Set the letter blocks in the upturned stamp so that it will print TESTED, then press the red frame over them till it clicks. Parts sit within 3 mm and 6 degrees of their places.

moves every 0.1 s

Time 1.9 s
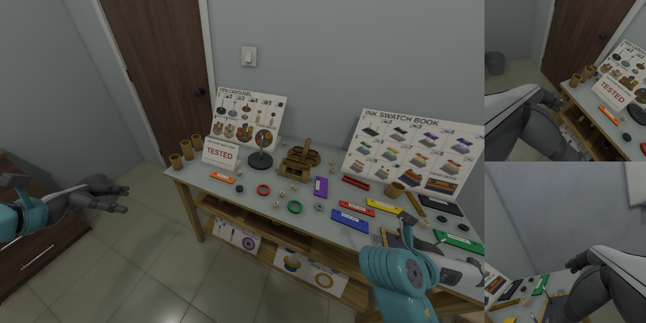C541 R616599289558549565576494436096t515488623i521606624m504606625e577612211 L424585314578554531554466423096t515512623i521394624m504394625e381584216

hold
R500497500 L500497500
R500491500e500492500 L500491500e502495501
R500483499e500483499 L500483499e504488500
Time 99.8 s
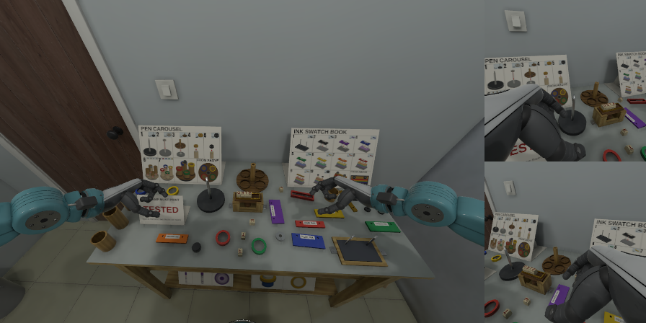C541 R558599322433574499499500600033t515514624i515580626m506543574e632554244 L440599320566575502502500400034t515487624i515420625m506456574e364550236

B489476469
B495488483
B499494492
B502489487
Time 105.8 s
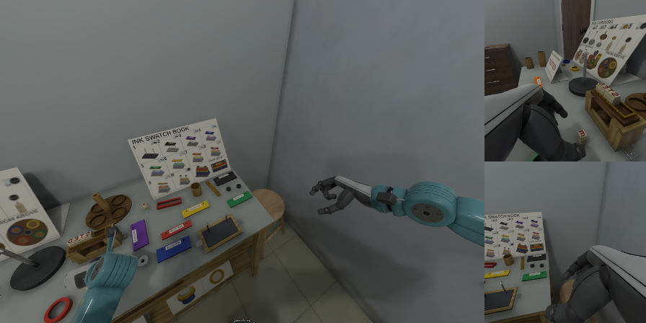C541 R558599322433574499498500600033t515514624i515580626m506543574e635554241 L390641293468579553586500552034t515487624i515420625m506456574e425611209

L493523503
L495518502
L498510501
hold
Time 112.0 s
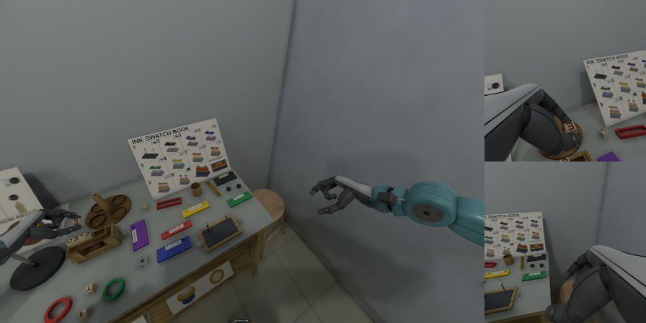C541 R558599322433574499499500600033t515514624i515580626m506543574e635554241 L373615314542577549549526417009t516470624i515438625m506455563e373560204

L498529506
L499531505500501500500
L500525503
L501514501
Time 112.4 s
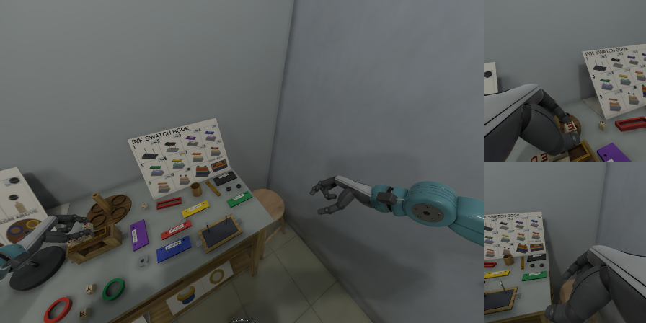C541 R558599322433574499499500600033t515514624i515580626m506543574e635554241 L372627316543576548548526416009t516470624i515438625m506455563e378575206

L500505500
L499501500
hold
hold
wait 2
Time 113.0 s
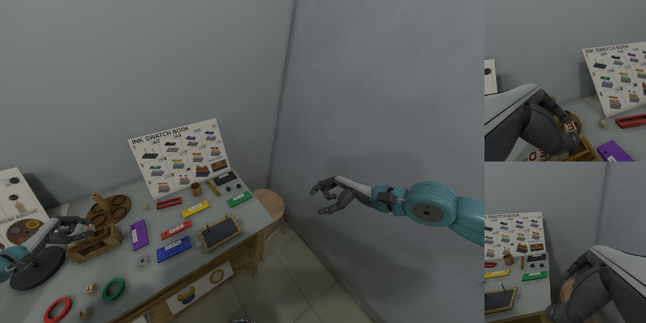C541 R558599322433574499499500600033t515514624i515580626m506543574e635554241 L372628316543576548548526416009t516470624i515438625m506455563e379576206

L500502500500499500500
L500504500501499500500
L500505500
L500506500
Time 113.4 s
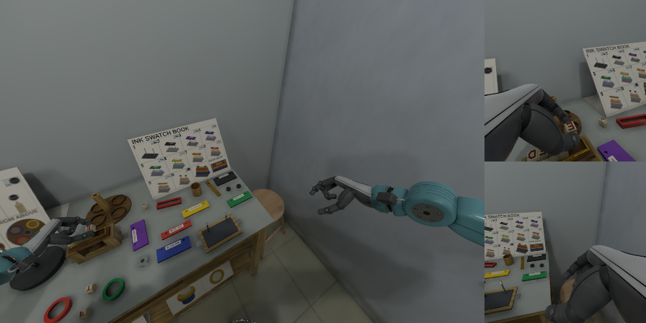C541 R558599322433574499499500600033t515514624i515580626m506543574e635554241 L372629316542576549549527417009t516470624i515438625m506455563e380578206

L500506500
L500506500
L500506500
L500506500
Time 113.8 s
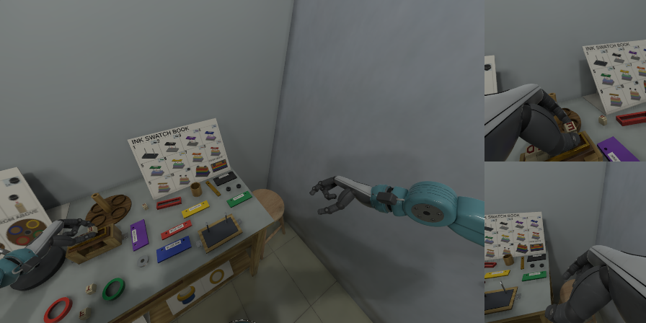C541 R558599322433574499499500600033t515514624i515580626m506543574e635554241 L372632316542576549549527417009t516470624i515438625m506455563e381581207

L500506500
L500506500
L500506500
L501505500
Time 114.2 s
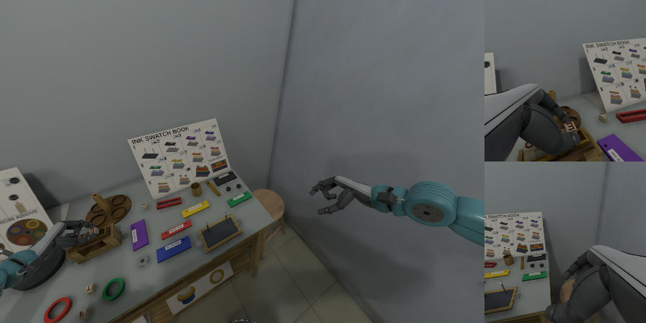C541 R558599322433574499499500600033t515514624i515580626m506543574e635554241 L372634316542576550549527417009t516470624i515438625m506455563e383583207

L501503500498499499500
L500502499496499498500
L499500499493500497500
L498501500491500495500
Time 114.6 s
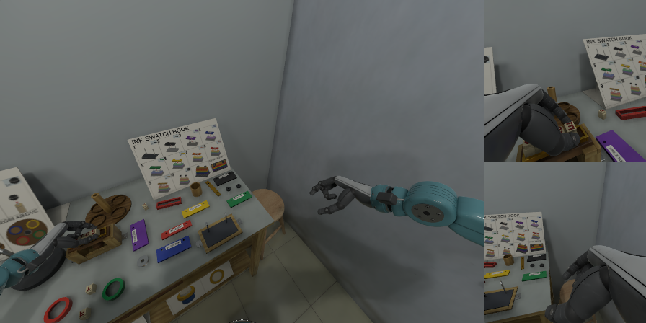C541 R558599322433574499498500600033t515514624i515580626m506543574e635554241 L372635316544577546550521416008t516470624i515438625m506455563e379579209

L498501502489500493500
L497502502489500493500e483475519
L497503502491500495500
L497503501494500497500
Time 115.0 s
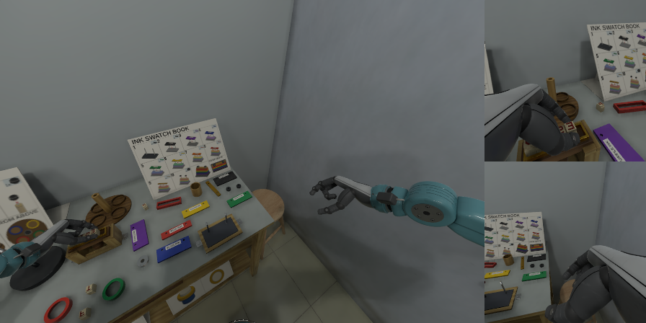C541 R558599322433574499498500600033t515514624i515580626m506543574e635554241 L371637316551579534552504414008t516469624i515438625m506455563e373570216

L498502501
hold
hold
hold
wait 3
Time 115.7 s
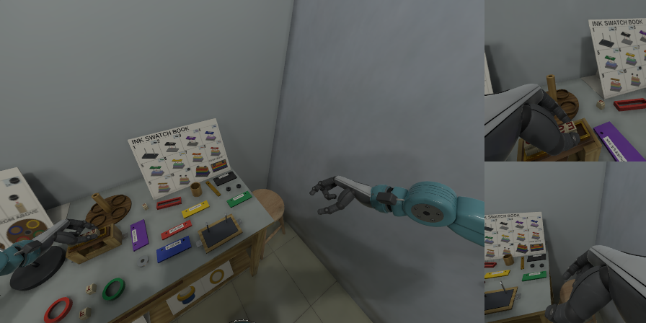C541 R558599322433574499498500600033t515514624i515580626m506543574e635554241 L371637317552579532552501414008t516469624i515438625m506455563e372569217

L499500499
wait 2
L500500500
Lt500491498i501510497
Lt500497499i500503499
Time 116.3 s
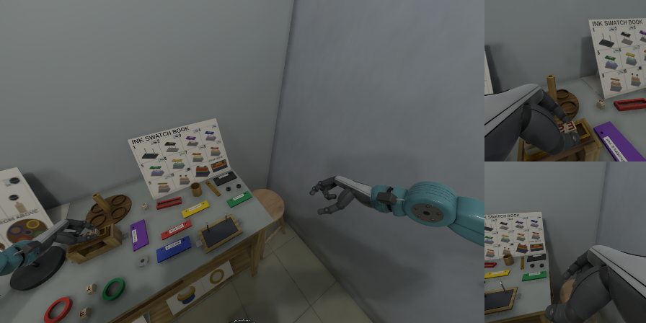C541 R558599322433574499499500600033t515514624i515580626m506543574e635554241 L371637317552579532552501414008t516470624i515438625m506455563e372569217

L500501500t500501500i500499500
Lt500501500i500499500
Lt500501500i500498500
Lt500502500i500498500
L500500500t500506500i500494500m500500502
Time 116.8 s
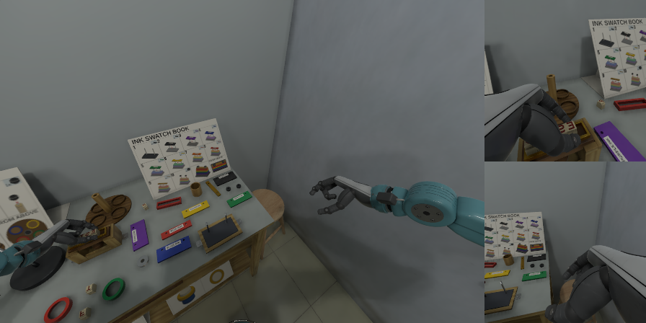C541 R558599322433574499499500600033t515514624i515580626m506543574e635554241 L371637317552579532552501414012t516472624i515435625m506455563e373569217

L500499500t500511500i500489500m500499504
Lt500513500i500486500m500501505
Lt499510500m500500506
Lm500501505
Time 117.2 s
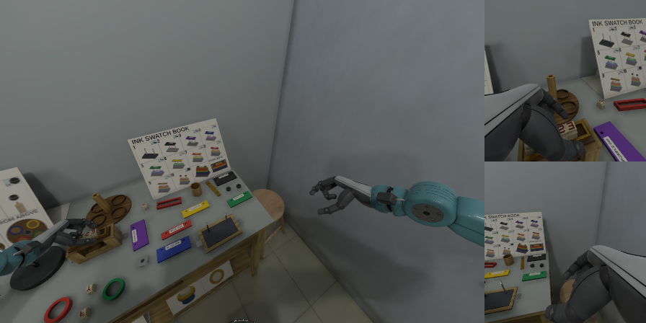C541 R558599322433574499499500600033t515514624i515580626m506543574e635554241 L371637317552579533552501414031t516485624i515421626m506455569e372569217

Lm500501505
L500499500m500501504
L500497500
L499492500
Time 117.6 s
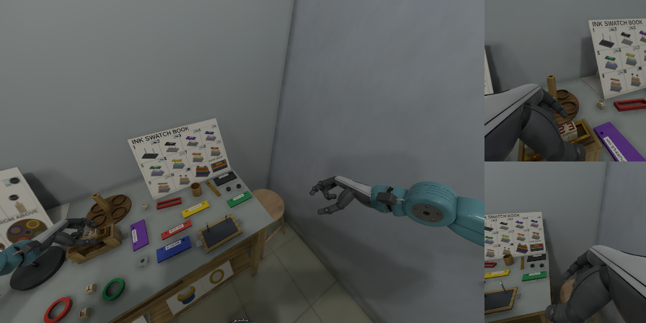C541 R558599322433574499498500600033t515514624i515580626m506543574e635554241 L371636317552579533552501414034t515487624i515420625m506456574e372569217

L499483499
L500478499499502499500
L501482496499508500500
L502489494500514500500
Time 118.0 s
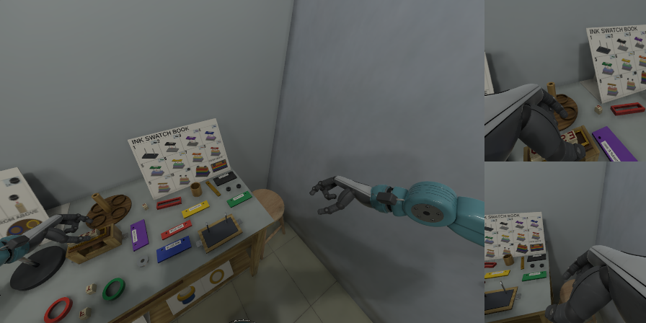C541 R558599322433574499498500600033t515514624i515580626m506543574e635554241 L371630316553579531549500413034t515487624i515420625m506456574e371564215

L502495492500518500500
L502497493500520500500
L502499493500520500500
L502499493500519500500
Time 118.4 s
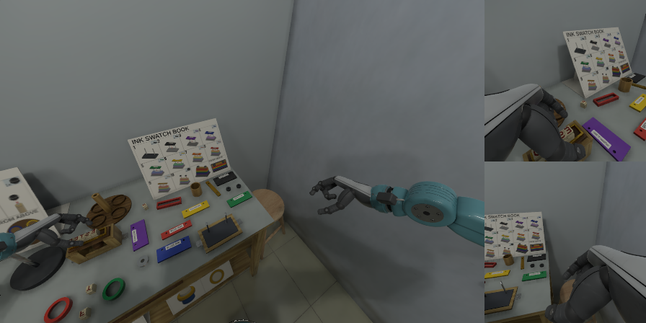C541 R558599322433574499499500600033t515514624i515580626m506543574e635554241 L372628312559580514522501402034t515487624i515420625m506456574e373570218

L502500493500519500500
L502500493500519500500
L502500493500519500500
L502501493500519501500
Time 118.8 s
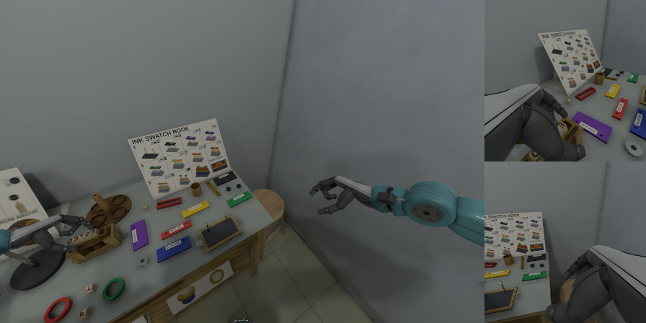C541 R558599322433574499499500600033t515514624i515580626m506543574e635554241 L373628308561580497494501400034t515487624i515420626m506456574e373572226

L502501493500519501500
L503501493499519500500
L503501493499519500500
L503501493500519501500
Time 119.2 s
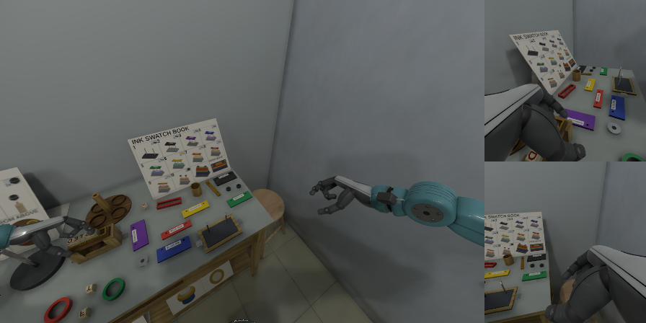C541 R558599322433574499499500600033t515514624i515580626m506543574e635554241 L374628304557580481467501406034t515487624i515420626m506456574e374574235

L503501492500519501500
L503502492500519500500
L503502493500519500500
L503501493500519501500
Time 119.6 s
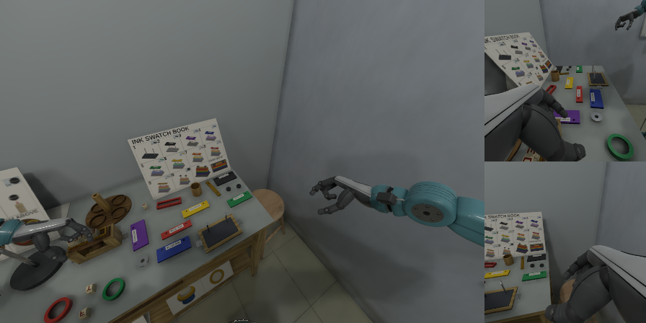C541 R558599322433574499499500600033t515514624i515580626m506543574e635554241 L375629301549580467443501418034t515487624i515420626m506456574e376574245

L503501493500519501500
L504502492500519500500
L504502492500519500500
L504501492500519501500
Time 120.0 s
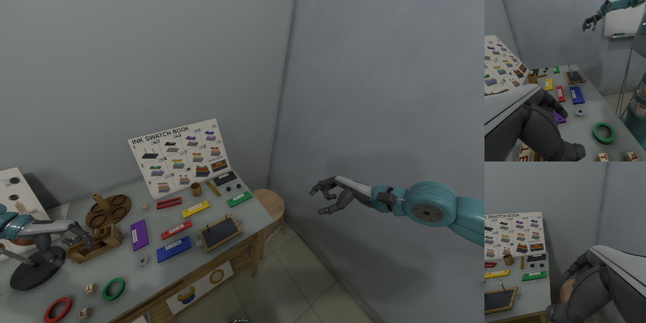C541 R558599322433574499499500600033t515514624i515580626m506543574e635554241 L375630297538581455422501437034t515487624i515420625m506456574e379574254

L504501493500519501500
L504501492500519500500
L504502492500519500500
L504502492500519500500
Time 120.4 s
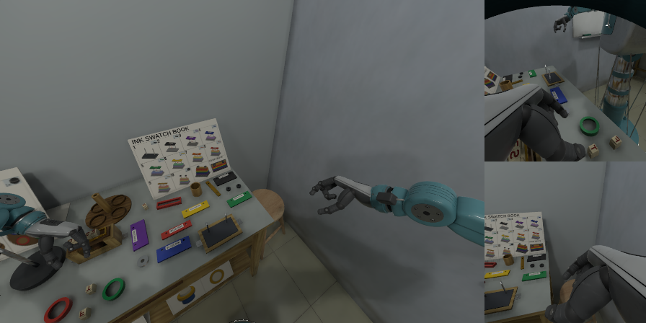C541 R558599322433574499499500600033t515514624i515580626m506543574e635554241 L376630293523581447408501461034t515487624i515420626m506456574e381574259

L505502492500519500500e501499504
L505502492500519500500e499497501
L504502492500519500500e499496501
L505502492500519500500e498496499
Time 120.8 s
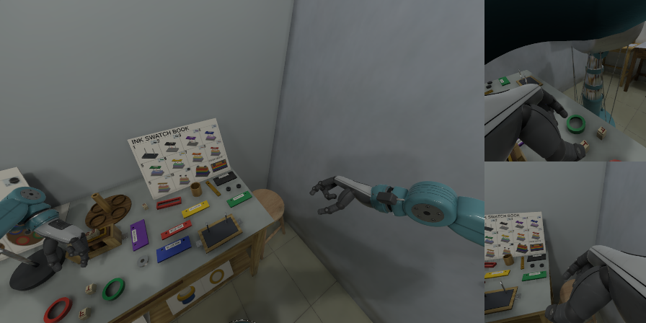C541 R558599322433574499499500600033t515514624i515580626m506543574e635554241 L378631289507581442401501488034t515487624i515420625m506456574e381573260

L505503491501519500500e497497497
L506504491501519500500e497498497
L506504492500518500500e498498498
L506504493500518500500
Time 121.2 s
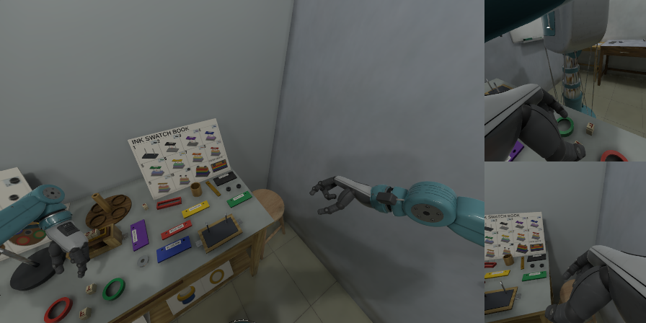C541 R558599322433574499498500600033t515514624i515580626m506543574e635555241 L379633286493582443401500513034t515487624i515420626m506456574e380572259

L507504495500519500500
L508505496500519500500
L509506498501519500500e501500504
L508506501501519499500e503499506
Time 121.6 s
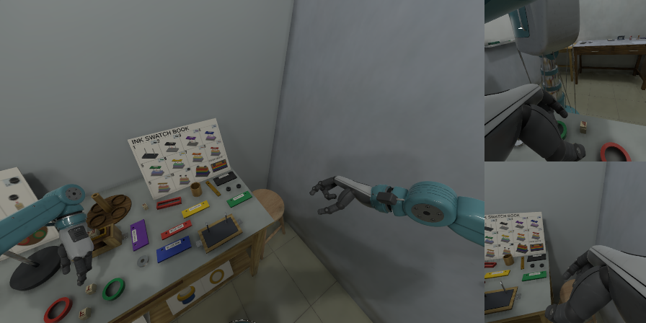C541 R558599322433574499498500600033t515514624i515580626m506543574e635554241 L382634284477582447408500539034t515487624i515420625m506456574e380572259

L507505503500518500500e504500508
L508506503500518500500e505502508
L507507503500519500500e505502507
L506507502500519499500e504500507
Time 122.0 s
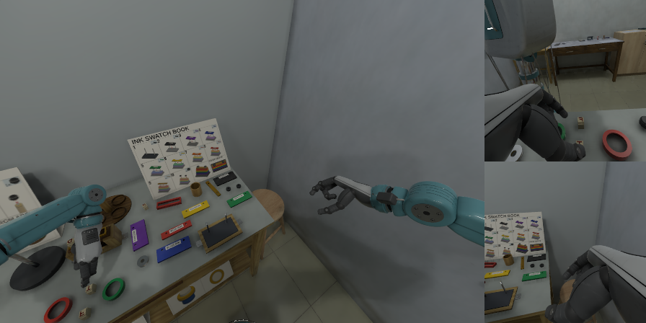C541 R558599322433574499498500600033t515514624i515580626m506543574e635554241 L385637286463582457425500566034t515487624i515420626m506456574e382573262

L506507502501519499500e503498507
L505508502501519500500e502496506
L504509501500519500500e502496507
L502510500500517500500e502497506
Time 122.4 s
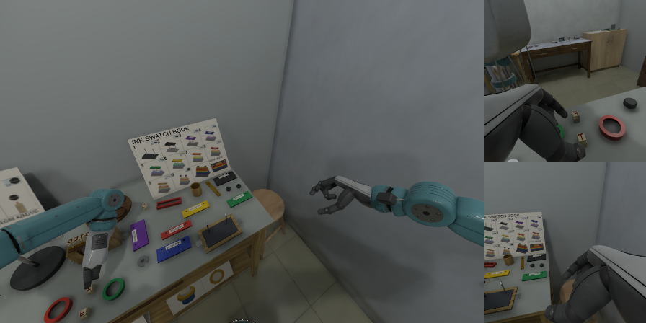C541 R558599322433574499498500600033t515514624i515580626m506543574e635554241 L386641287453583470446500584034t515487624i515420626m506456574e383571265

L501514499500511500500e503500505
L500515499500505500500e505503504
L500510500
L500503500
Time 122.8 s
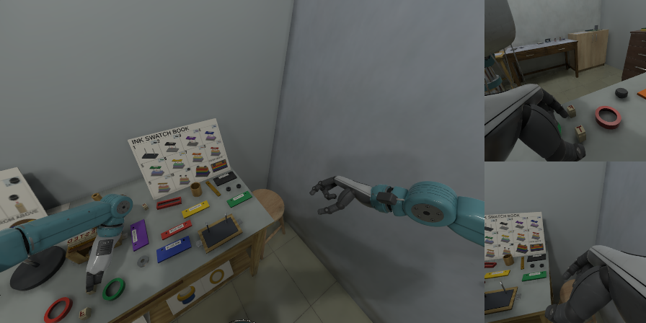C541 R558599322433574499499500600033t515514624i515580626m506543574e635554241 L386646287450583475455500589034t515487624i515420626m506456574e385572266

hold
hold
L496507495t500499500i500501500
L493515490t500495500i500505500
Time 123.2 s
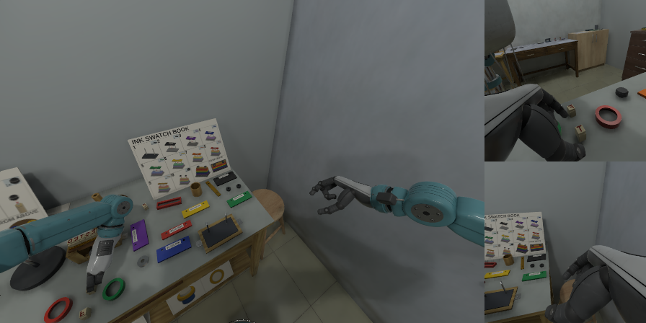C541 R558599322433574499499500600033t515514624i515580626m506543574e635554241 L386647286450583475455500589034t515487624i515420626m506456574e385573266

L491518488
L492516490t500495500i500505500
L495514493t500496500i500505500
L497512496t500496500i500505500
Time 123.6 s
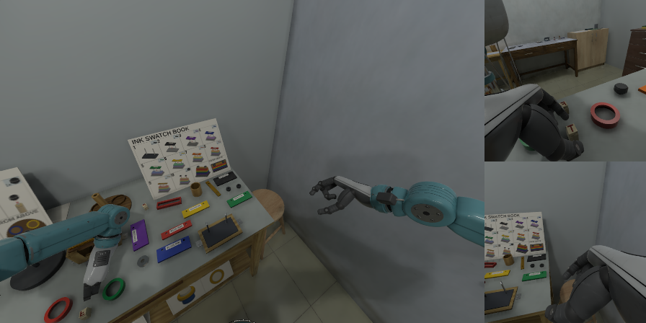C541 R558599322433574499499500600033t515514624i515580626m506543574e635554241 L383654282450583474455500589025t515481624i515426626m506456574e385575264

L499507498t500496500i500505500
Lt500496500i500506500
L500500500t500496500i500506500
Lt500496500i500506500
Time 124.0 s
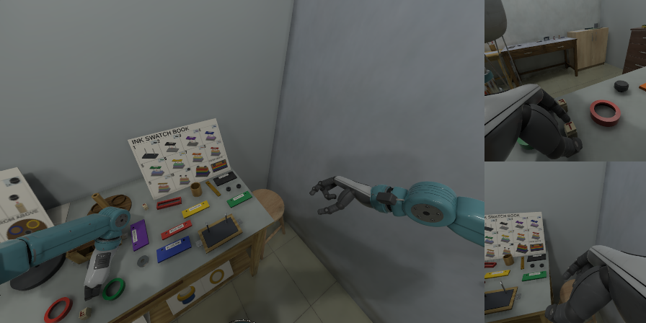C541 R558599322433574499499500600033t515514624i515580626m506543574e635554241 L382656281450583475455500589018t515477624i516433626m506456574e386576264

Lt500495500i500506500
Lt500495500i500506500
Lt500495500i500506500
Lt500499500i500502500
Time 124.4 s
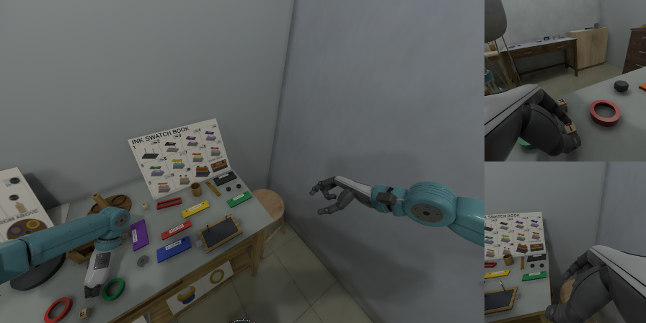C541 R558599322433574499499500600033t515514624i515580626m506543574e635554241 L382656281450583475455500589010t515473625i515438626m506456574e386576264

Lt500495499i501506498m500500499
Lt501489497i502511496m500500497
Lt501486496i502513495
L500496500m500500497
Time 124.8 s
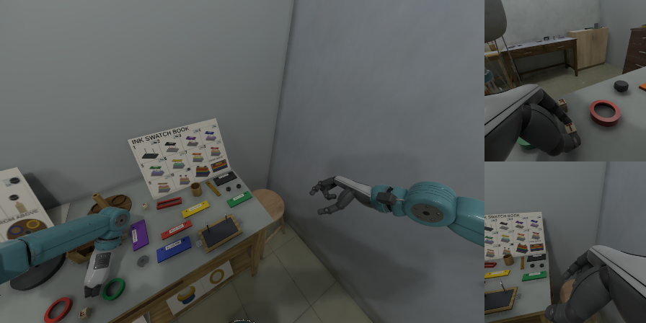C541 R558599322433574499499500600033t515514624i515580626m506543574e635554241 L382656281450583475455500589009t516472624i516440625m506456572e386576264

L500488500t501485496i502514496m500500497
L501479501500499500500m500500497
L503473503500497500500t501486496m500500497
L508473507499492499500
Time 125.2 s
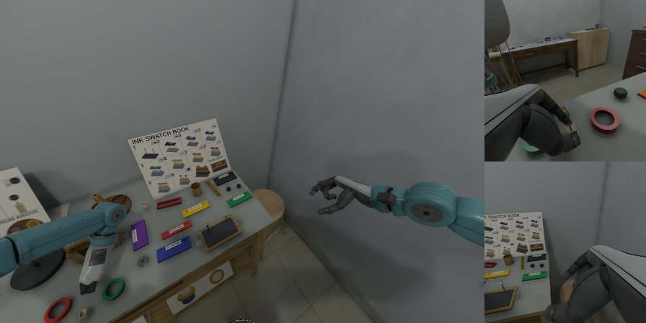C541 R558599322433574499498500600033t515514624i515580626m506543574e635554241 L383650282450583474454500589009t515472624i515440626m506456569e383572263

L514478512499486499500m500500497
L519484517498482499500e507494516
L521488519498481499500e510495519
L521490520498481499500m500500497
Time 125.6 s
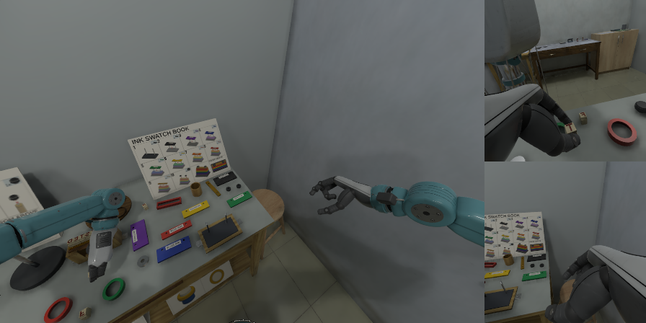C541 R558599322433574499499500600033t515514624i515580626m506543574e635554241 L391641288459583462434502575009t515471624i515440626m506456566e384569268

L522492519498481498500
L522493519499480498500
L522494519499480499500
L521494520499481499500
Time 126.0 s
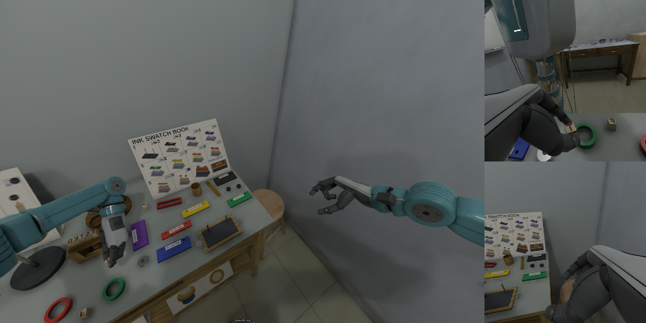C541 R558599322433574499499500600033t515514624i515580626m506543574e635554241 L400637295474583450416505553009t515471624i515440626m507456563e390571273

L521494520499481498500
L522493519500481498500
L522494518500481498500
L521494518500481498500
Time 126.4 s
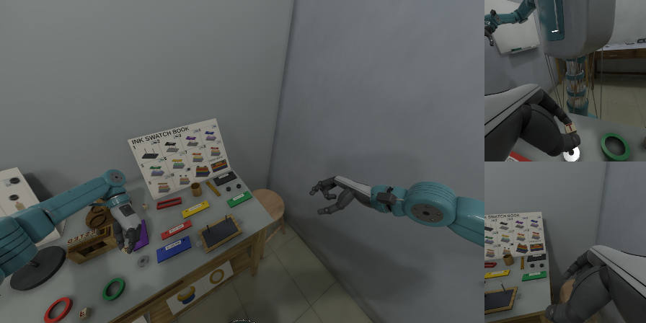C541 R558599322433574499499500600033t515514624i515580626m506543574e635555241 L410635304491583444404508528009t516471624i515440626m507456563e393572276

L521494518500481498500
L522494518500481498500
L522494518500481498500
L522493518500480498500
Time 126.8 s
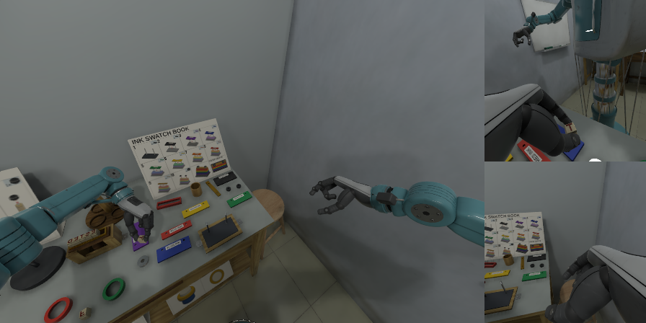C541 R558599322433574499498500600033t515514624i515580626m506543574e635554241 L419632310506582444401510504009t516471624i515440626m507456563e394573276

L521493518500480498500
L521494517501481498500
L521494518501481498500
L522494517501480498500
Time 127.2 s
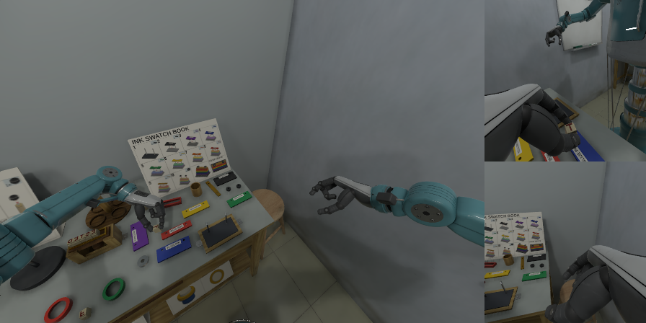C541 R558599322433574499498500600033t515514624i515580626m506543574e635554241 L430629319526582449405513473009t516471624i515440626m507456563e391574273

L522493517501480498500
L522494517501481498500
L522494517501481498500e492500491
L522494517501480498500e491499489
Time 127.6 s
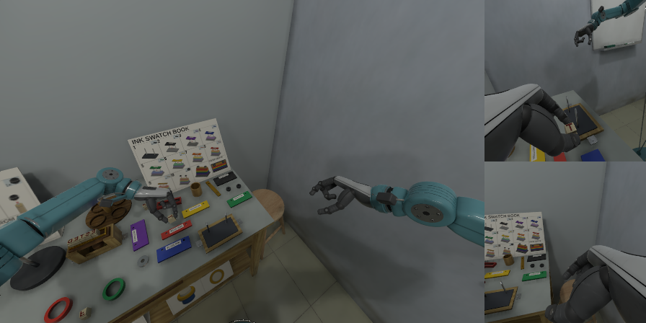C541 R558599322433574499498500600033t515514624i515580626m506543574e635554241 L440626327541582459416516447009t516471624i515440626m507456563e388575269

L522493517502480498500e491500489
L523493516502480498500e493501490
L522494516502481499500e495500492
L522494516502481499500e496499495
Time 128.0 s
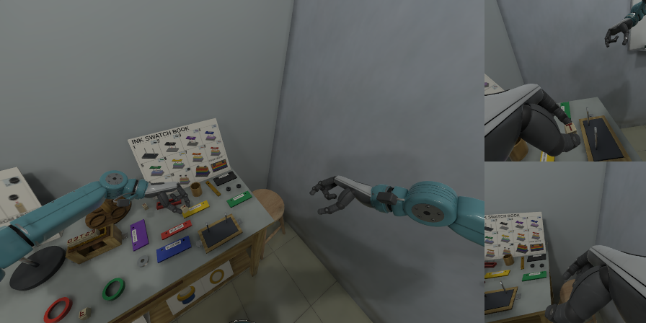C541 R558599322433574499498500600033t515514624i515580626m506543574e635554241 L449624333551581472433518428009t516471624i515440626m507456563e386574265

L522495516502481499500
L518496512502485499500
L509497506501492499500
hold
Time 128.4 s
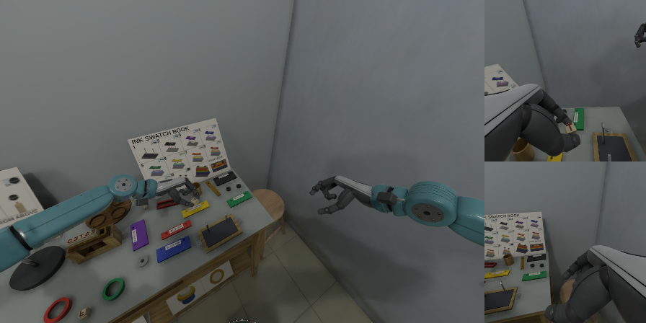C541 R558599322433574499498500600033t515514624i515580626m506543574e635554241 L457621340557581487452521415009t516471624i515440626m507456563e385574265

hold
hold
B500502504
B501507514
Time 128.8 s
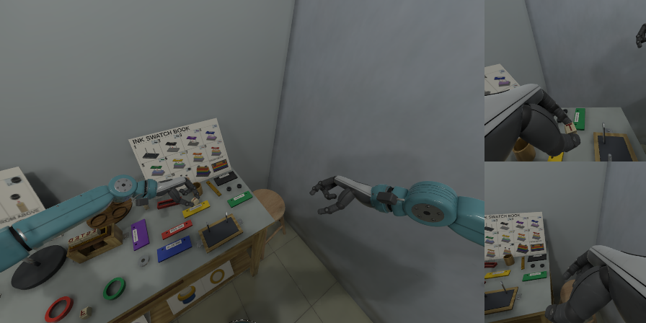C541 R558599322433574499498500600033t515514624i515580626m506543574e635554240 L457621340557581487452521415009t516471624i515440626m507456563e385574265

B501515528
B501522542
B502529554
L499500500 B502533563
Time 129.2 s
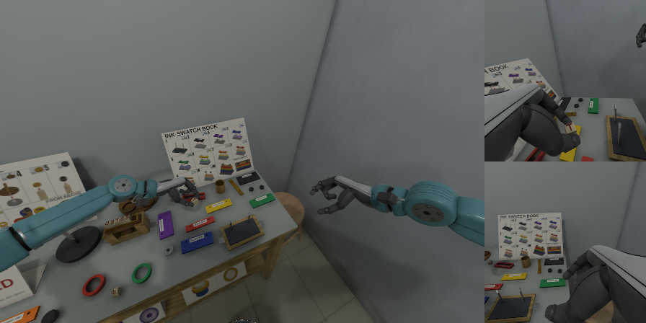C541 R558599322433574499498500600033t515514624i515580626m506543574e637554237 L457621340557581487452521415009t516471624i515440626m507456563e387574267

B502536569
B501537571
B501537571
B502535568
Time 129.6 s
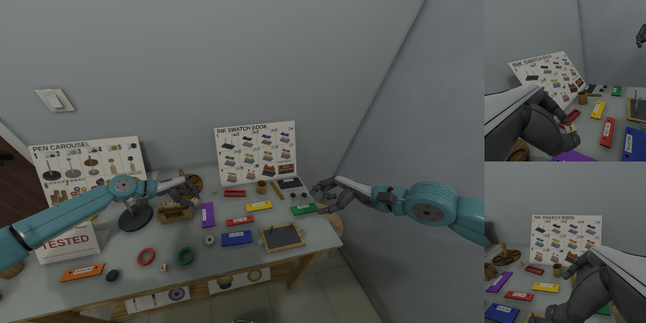C541 R558599322433574499498500600033t515514624i515580626m506543574e638554237 L457621340558581487452521415009t516471624i515440626m507456563e388574267

B502532561
B501527551
B501520539
B501513526
